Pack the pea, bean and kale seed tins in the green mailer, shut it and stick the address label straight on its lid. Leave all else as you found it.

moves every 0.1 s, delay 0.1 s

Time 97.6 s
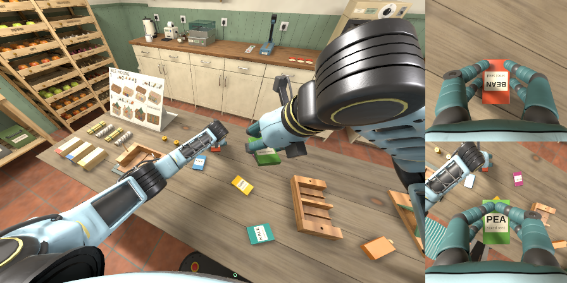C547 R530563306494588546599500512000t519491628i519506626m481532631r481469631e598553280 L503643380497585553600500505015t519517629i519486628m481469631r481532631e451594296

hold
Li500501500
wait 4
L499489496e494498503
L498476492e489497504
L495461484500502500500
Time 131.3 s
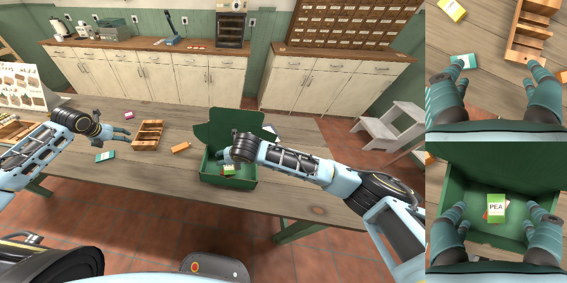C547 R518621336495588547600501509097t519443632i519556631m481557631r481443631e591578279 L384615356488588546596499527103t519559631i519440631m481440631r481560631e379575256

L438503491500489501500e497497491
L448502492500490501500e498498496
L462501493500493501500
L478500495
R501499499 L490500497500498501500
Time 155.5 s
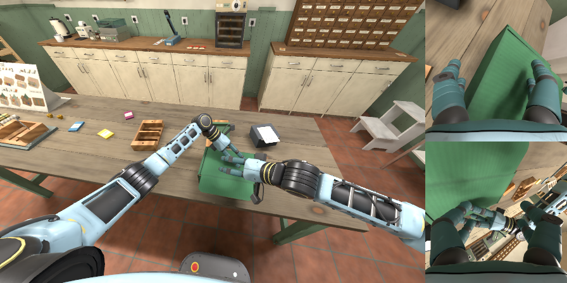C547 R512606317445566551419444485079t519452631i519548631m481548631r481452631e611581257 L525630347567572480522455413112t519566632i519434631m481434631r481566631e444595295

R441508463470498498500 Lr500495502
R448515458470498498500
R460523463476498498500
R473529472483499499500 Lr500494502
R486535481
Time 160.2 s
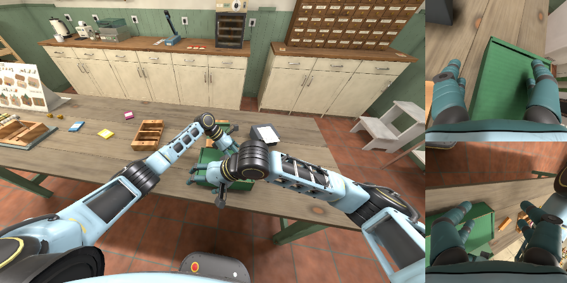C547 R492608304446582518417444506079t519452631i519548631m481548631r481452631e592585275 L528629347567572480507467406112t519566632i519434631m481434631r481566631e446594296

hold
hold
Lr500493503
hold
hold
R512501504501503501500t500512500i500489500m500488500r500511500
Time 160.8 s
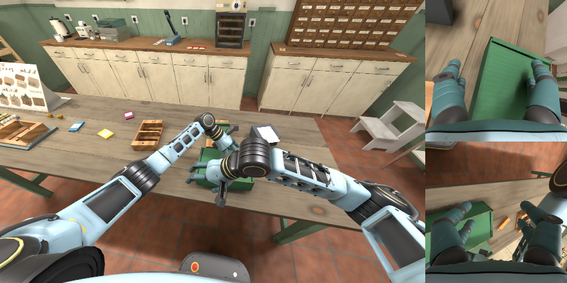C547 R492606304446582518417444506079t519452631i519548631m481548631r481452631e592584275 L528629347567572480507467406112t519566632i519434631m481434631r481566631e446594296

R527503510501506502500
R545504518502510504500t500511500i500489500m500488500r500511500
R557505523503512505500t500512500i500489500m500488500r500511500 L500501499501500500500
R564505525503513505500t500512500i500488500m500488500r500511500
R566506526504514505500t500507500i500488500m500489500r500512500
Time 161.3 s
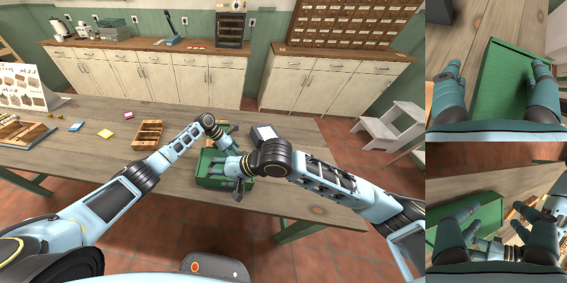C547 R509608311444578528422439515044t519471631i519532632m481531631r481468632e606583263 L528629347567572480507467406112t519566632i519434631m481434631r481566631e446594296

R566506527504515505500t500505500i500494500m500495500r500506500
R566506527504515505500t500503500i500495500m500496500r500506500
R567506527503515505500t500506499i500492498m500492498r500508498
R567506527503515505500t500501499i500498499m500499499r500502499
R567505527504515505500m500500501
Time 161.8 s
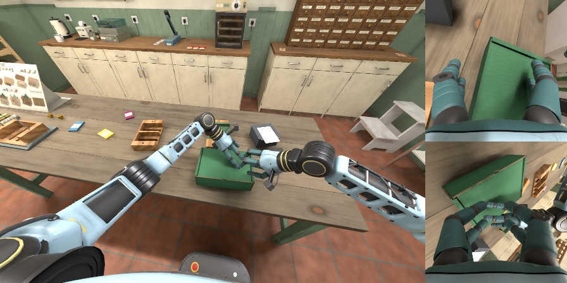C547 R537611323446572543432432528026t519478631i519521631m481521630r481478631e619576244 L527629347567572480507467406112t519566632i519434631m481434631r481566631e446594297

R566505527504515505500m500502501 L499499500
R566506528504517506500t500499501 L500489501
R564508530505521507500 L500476502t500494500i500506500m500506500r500490501
R558511531507528509500 L500462503t500488500i500512500m500512500r500489500
R549513531508534511500 L499452502r500492498
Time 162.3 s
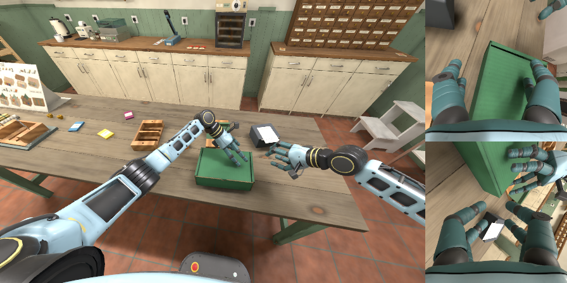C547 R564614336453564561448424540030t519476631i519523631m481523631r481477631e623570234 L528623348567572481507468406104t519559632i519439632m481440632r481557633e445592297

R536515529509537513500 L499445501t500490499i500510499m500510499r500493498
R525514526509537514500 L499444500t500490499i500510499m500510499r500491499
R515512522508532513500 L499451500t500489500i500511500m500511500r500489500
R510509517507527511500e485538500 L499462500t500488500i500512500m500512500r500488500
R506505510505518507500 L499477499t500488500i500512500m500512500r500489500
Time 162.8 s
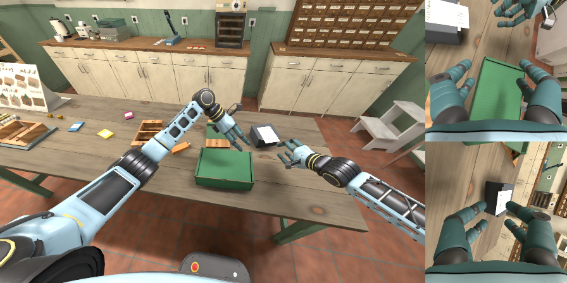C547 R577619348478550584485414548030t519476631i519523631m481523631r481476631e620580232 L528603349567572481507468405070t519542631i519456631m481456631r481543631e445585302

R502502505 L499488499t500489500i500512500m500512500r500489500
Lt500488500i500512500m500512500r500488500
Lt500489500i500512500m500512500r500488500
Lt500495500i500511500m500511500r500493500
Lt500496500i500506500m500505500r500494500
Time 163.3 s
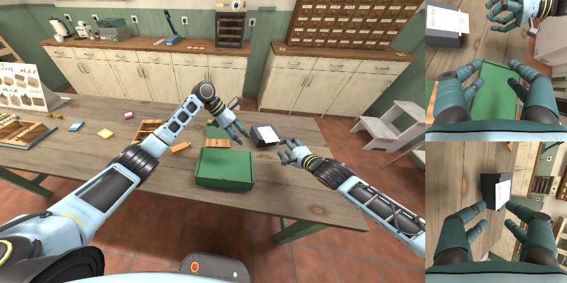C547 R578619349483547587491412547030t519476631i519523631m481523631r481476631e619583232 L528599349567572481507468405037t519525631i519473631m481473631r481527631e446584302

Lt500497499i500503499m500503499r500496499
Lt500491498i500511497m500511497r500487497
R497499499 L498500498t500499500i500502500m500502500r500498500
hold
Lr500504501
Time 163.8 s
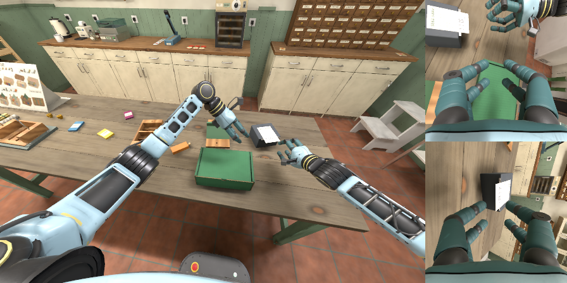C547 R577619349484547587491412546030t519476631i519523631m481523631r481476631e618584232 L528599349567572481507468406026t519521631i519479631m481479631r481521631e445584302

hold
hold
R497507510 Li500499500m500499500
R495515522
R493520532500501500500
R492520534
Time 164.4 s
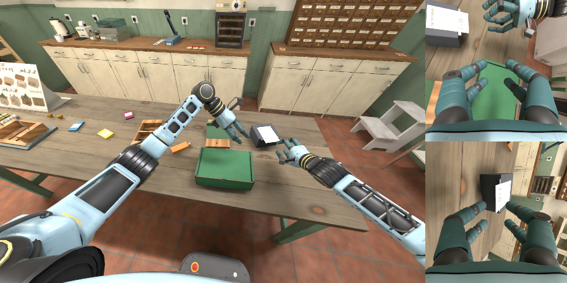C547 R577622354484547587491412546030t519476631i519523631m481523631r481476631e615588238 L527599349567572481507468405029t519523631i519477631m481477631r481523631e445584302

R492515531
R493509526
R494504522
R495502519
R497501513
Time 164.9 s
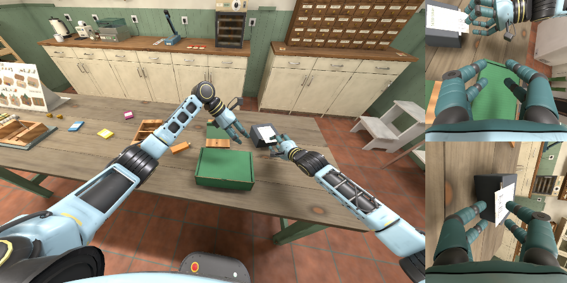C547 R574628366484547587492412547030t519476631i519523631m481523631r481476631e609593247 L528599349567572481507468405029t519523631i519477631m481477631r481523631e445584302

hold
hold
Rt500506500i500496501m500495500r500504501
hold
R499499499t500506500i500496500m500495500r500505500
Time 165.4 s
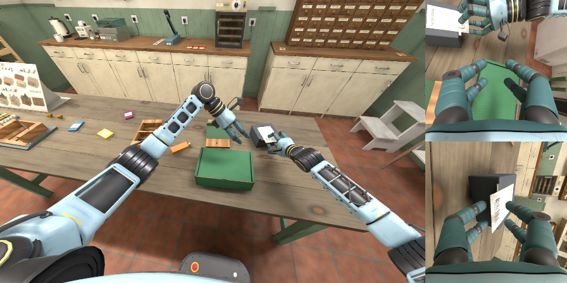C547 R574628368484547587492412547026t519480631i519522631m481521631r481478631e608593249 L528599349567572481507468405029t519523631i519477631m481477631r481523631e445584302

Rt500506500i500495500m500495500r500506500
Rt500506500i500494500m500495500r500506500
Rt500506500m500495500r500506500
Rt500506500i500495500m500495500r500506500
Rt500506500i500494500m500495500r500506500
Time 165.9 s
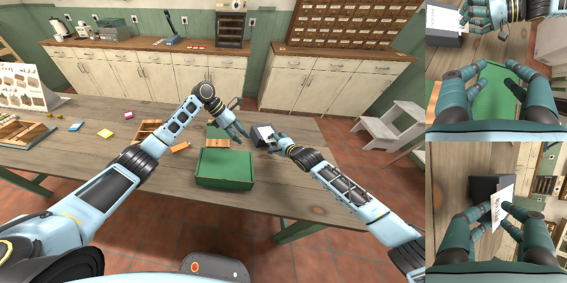C547 R574628368484547587492412547009t519489632i519514631m481514631r481486631e608593249 L528599349567572481507468405029t519523631i519477631m481477631r481523631e445584302

Rt500506500m500495500r500506500
Ri500494500m500495500r500506500
Ri500494500m500495500r500506500
Rt500503499i500497499m500497499r500503499
Rt500508496i500492496m500491496r500508496
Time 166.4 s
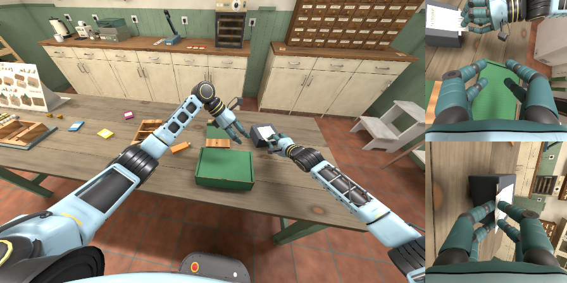C547 R574628368484547587492412546000t519494632i519509632m481509632r481493632e608593249 L528599349567572481507468405029t519523631i519477631m481477631r481523631e445584302

Rt500511494i500486492m500485492r500513492
Rt500512493i500483491m500484491r500515491
Rt500511494r500514492
Ri500484492
R499494499t500510495r500513493 L496500499499498500500
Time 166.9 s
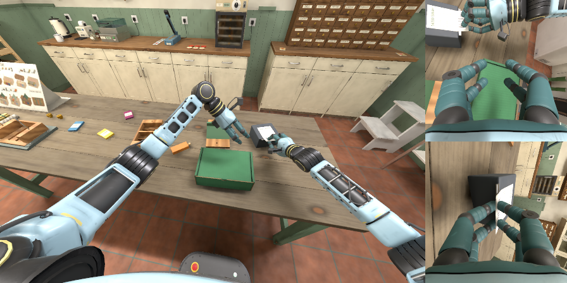C547 R574628369484547587492412546000t519496631i519508631m481508631r481495630e608593249 L528600349567572481507468406029t519523631i519477631m481477631r481523631e446584302

R499484501 L490502499496494502500
R498473502 L484504498493489504500e486504498
R498466503501500500500 L478505498489484505500
R498459503 L474506498488481506500
R498452503 L472507498487479506500
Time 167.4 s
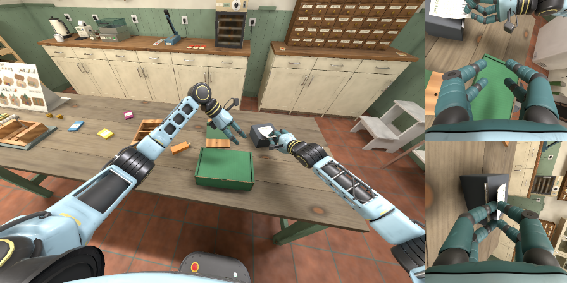C547 R573620370484547587492412546000t519497630i519508631m481507630r481496630e609590250 L522601348566573483521461411029t519523631i519477631m481477631r481523631e440587301

R491450499500501500500 L471508499486479507500
R478454490500503500500e502491507 L472508498486479507500
R464467478500505500500 L472508498486479507500
R451484469500506500500 L472507498486479507500
R443497463500508500500 L472508498486479507500
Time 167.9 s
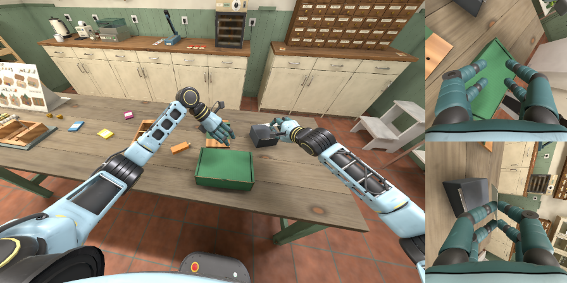C547 R566603366487547587493412547000t519497630i519508631m481507630r481496630e610588252 L511605348563577488550448431029t519523631i519477631m481477631r481523631e432590298

R439503460501508500500 L472508499486479507500
R438505459501509500500 L472508499486479507500
R438506459501509500500 L472507499487480507500
R438507458500509500500 L473507498487480507500
R438506458500509501500e454527511 L474507498487480507500
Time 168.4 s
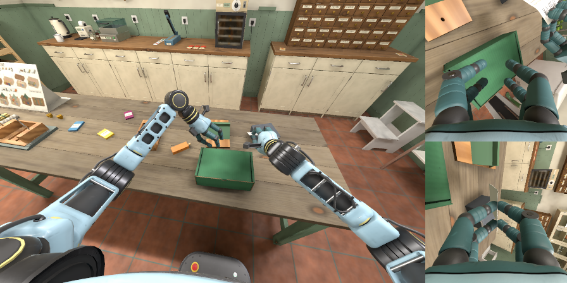C547 R541604350498547588498412547000t519497630i519508631m481507630r481496630e597601254 L499608348558581491573443461029t519523631i519477631m481477631r481523631e425592295

R439506459500509501500e451524512 L477506499488482506500
R440505460500508500500 L482505499491486505500
R447505464500507500500 L487504499494491503500
R457504470500506500500
R472502479t500509496r500512495 L498500499499498501500
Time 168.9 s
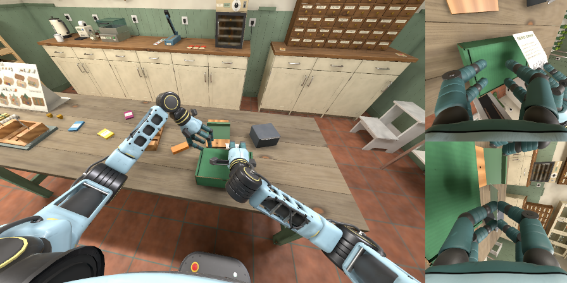C547 R518607334508547588504412547000t519497630i519508631m481507630r481496630e577609258 L491611348554583492582445486029t519523631i519477631m481477631r481523631e422593293

R485501488500502500500
L501499499
R499500498
hold
hold
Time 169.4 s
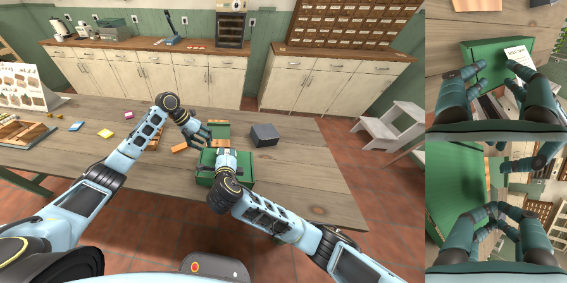C547 R512607330511547588506412546000t519497630i519508631m481507630r481496630e573610258 L491611348554584492583446487029t519523631i519477631m481477631r481523631e422593293

hold
hold
R502500499 L502499498
R503501499
Ri500483491m500485492r500512494
R501500499
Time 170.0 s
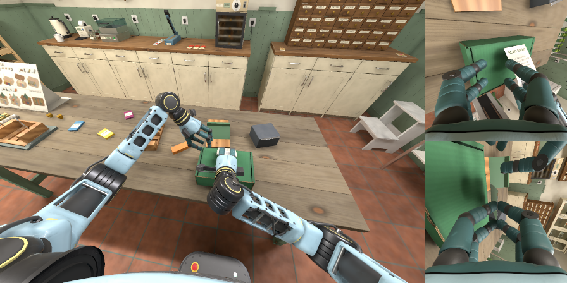C547 R513608330511547588506412546000t519497630i519508631m481507630r481496630e573610258 L491611348554584492583446487029t519523631i519477631m481477631r481523631e422593293

hold
hold
R500507498
R500514496 L502500499
R499520493498500500500 L511502497
R499521490496500501500 L522504494
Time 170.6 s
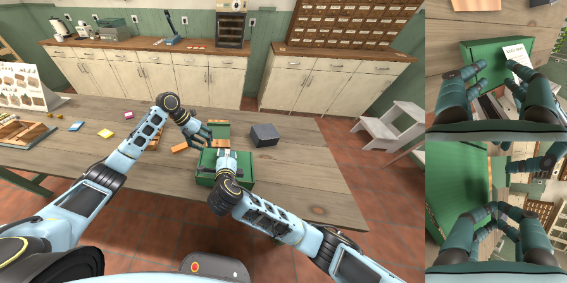C547 R512612330511547587506412547000t519497630i519508631m481507630r481496630e574611256 L492611348554584492583445487029t519523631i519477631m481477631r481523631e423593294

R499521488492500501500e501503494 L533507491
R499521488488500502500 L539508490500500500500
R499519490484500502500 L543509489
R499516492483500502500 L543509489
R500511494487500502500 L540511489
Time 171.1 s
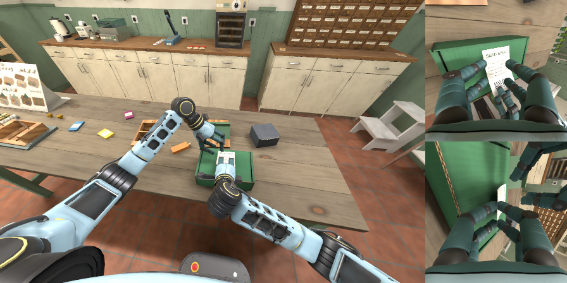C547 R512620326510562578508421561000t519497630i519508631m481507630r481496630e572613254 L508615345554584491583446487029t519523631i519477631m481477631r481523631e431595295

L535512490
L525514492500500500500
R500500498499500500500 L515515495
L507516497
Rt500506497i500487493m500488494r500509495 L503515499
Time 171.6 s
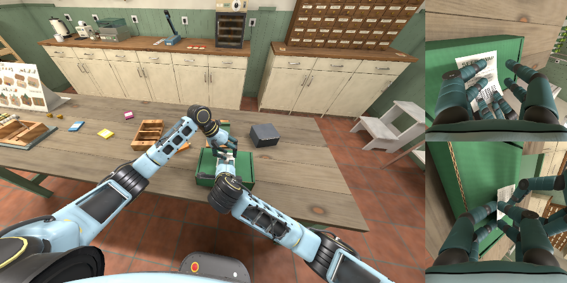C547 R512622325509567574508426566000t519496630i519508631m481507630r481496630e571613254 L518621342554584491583446487029t519523631i519477631m481477631r481523631e437597294

Rt500502499i500496498m500496498r500503498 L501511499
Rt500499500i500501500m500501500r500499500
Rt500497500i500503500m500503500r500497500 Lm500497501
Rt500495500i500505500m500505500r500495500 Li500497501
Rt500487500i500509500m500510500r500488500 Li500496502m500495502
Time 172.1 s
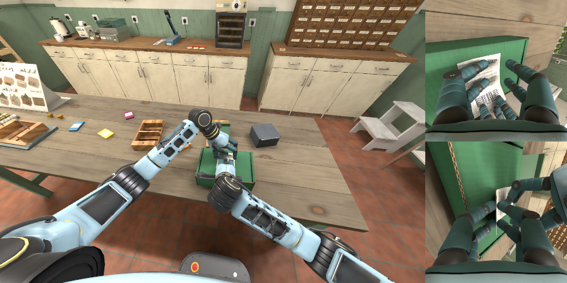C547 R512622325509567574508426566002t519492631i519511631m481510630r481492631e572613255 L518623342554584491583446487026t519523631i519480630m481480630r481523631e438597294

Rt500487499i500506500m500507500r500488500 Li500495502m500494502
R500499499t500489499i500504500r500489500 Li500494502m500493502
Rr500492500 Li500493502
Ri500499500m500499500r500498500 Li500492502m500492502
Rt500506499i500492498m500493498r500509498 Lm500491502
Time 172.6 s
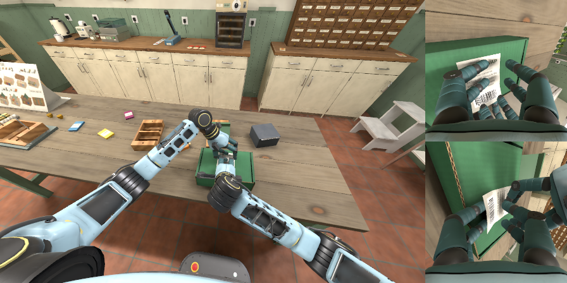C547 R512622325509567574508425566022t519478630i519517631m481517631r481479631e571613255 L518623342554584491583446487026t519523631i519480630m481480630r481523631e438597293

Rt500511498i500486495m500487496r500517495 Li500491502
Rt500511497i500485494m500486494r500518494 Li500491502m500491502
Ri500491496m500491496r500512496 Li500490503m500490503
Rt500503500i500497500m500497500r500505499
Rt500500501i500502501m500501501r500501500 Li500490503m500489503
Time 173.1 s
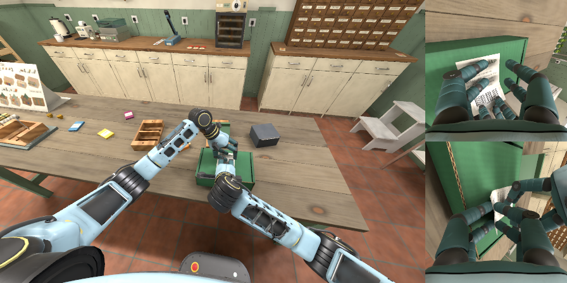C547 R512622325509567574508425566000t519489628i519504627m481506627r481491629e571613255 L518622342554584491583446487027t519523631i519479631m481479631r481523631e438597294

Rt500498502i500503502m500502502r500499501 Li500489502
Ri500504502m500503502r500498501
Ri500503502r500499501 Li500489502m500489502
R501499498499496500500i500503502m500503502
R501499495498489500500r500499500 Li500488502m500488502
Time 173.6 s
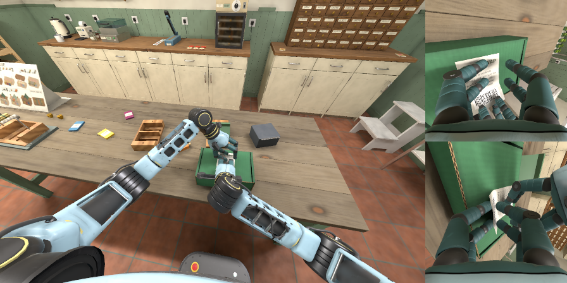C547 R512622325508567574508426566005t519487631i519508629m481509630r481489630e572613255 L518622343554584491583445487028t519523631i519479631m481479631r481523631e438597294

R502499492498481500500
R503498491499474500500i500501501
R504497489500470500500m500501500e545486491 Li500487502m500487502
R504497489500470500500t500496501i500508501m500507501r500495501e546483492
R503497487499476500500r500495500 Li500487502m500487502
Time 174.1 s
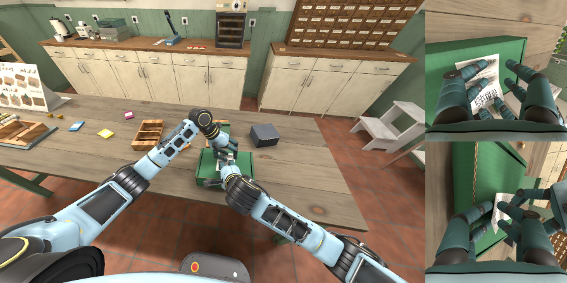C547 R512622322483568572484427566008t519486631i519511631m481511631r481486632e586609251 L518622342554584491583445487028t519523631i519478631m481478631r481523631e438597294

R501498483499485500500
R499499479t500499500m500503500r500499500 Li500487502
R497499473500497500500
R496497470502499500500
R496497469503500501500
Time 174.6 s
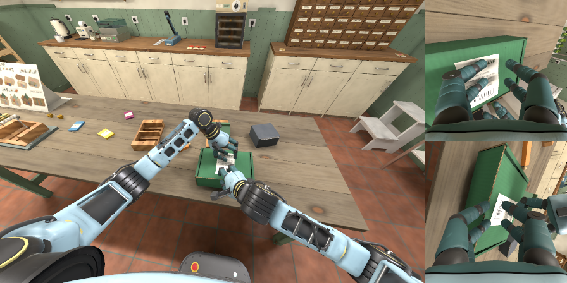C547 R511621313474568569476426563017t519483631i519517631m481517631r481483631e592608247 L518622343554584492583445487029t519523631i519477631m481477631r481523631e438597294

R496497475503500501500 Li500487502
hold
R499499494
Lm500487502
Li500486502
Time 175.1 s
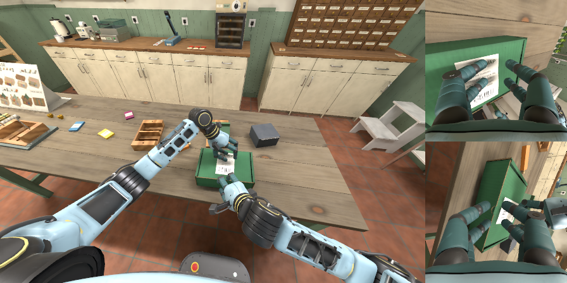C547 R511620307473566570476425561017t519483631i519517631m481517631r481483631e593609244 L518622343554584492583446487029t519523631i519477631m481477631r481523631e438597294

hold
hold
hold
R499500500
R498501501
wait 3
R500509498501500500500 L499505500
R501520497 L500504500
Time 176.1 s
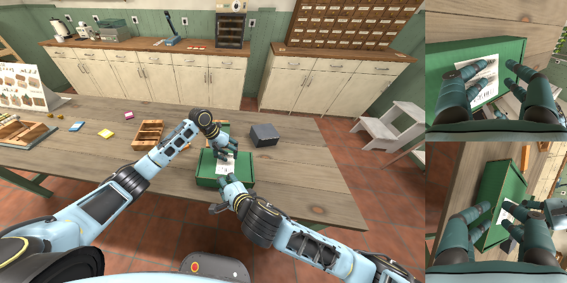C547 R510621307473565571476424561017t519483631i519517631m481517631r481483631e593609243 L518622343554584492583445487029t519523631i519477631m481477631r481523631e438597294

R502530498501500501500 Li500485502
R502534501 L500503498
R502530505e506497493 L499504492
R502522507501499500500e505497498 L497504484
R501512505 L496505477i500488501
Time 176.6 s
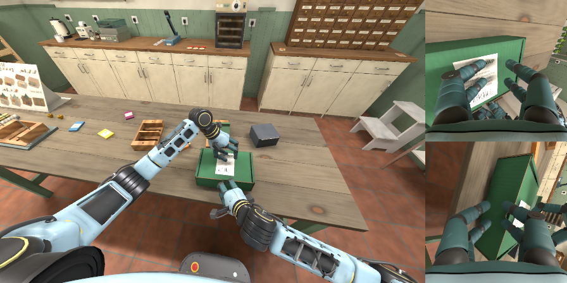C547 R511633308472564571477423560017t519483631i519517631m481516631r481483631e595608238 L518622341554584492583446487032t519523631i519475631m481475631r481523631e437598293

L496505473m500490502e486510489
R501502502500500500500 L497505473i500490501
Rm500503501 L497505473i500491501m500492501
L497505475i500492502m500493501
R500499500 L497503477i500493502m500494501
